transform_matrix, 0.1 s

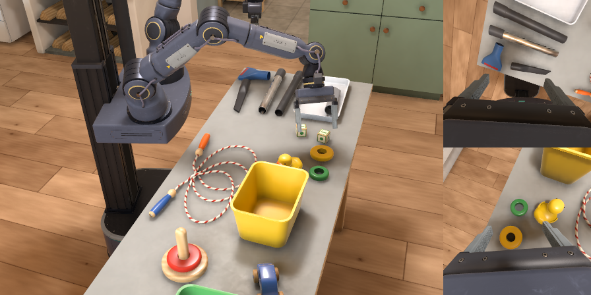R 639 -337 887, 10 -52 -85, -98 -19 0, 100. L 433 108 1009, 0 0 -100, 0 -100 0, 110. Base. Camera 509 -1664 1778, -10 80 -59, 99 9 -5
right matrix: 0.163 -0.982 0.097 0.639 -0.831 -0.190 -0.523 -0.337 0.532 0.005 -0.847 0.887; gripper: 0.100
left matrix: 1.000 0.000 -0.001 0.433 0.000 -1.000 0.001 0.108 -0.001 -0.001 -1.000 1.009; gripper: 0.110
base: 0.000 0.000 0.000

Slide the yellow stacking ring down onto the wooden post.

right matrix: 0.170 -0.980 0.108 0.658 -0.829 -0.201 -0.522 -0.318 0.533 -0.001 -0.846 0.854
left matrix: 1.000 0.000 -0.001 0.433 0.000 -1.000 0.000 0.108 -0.001 0.000 -1.000 1.009
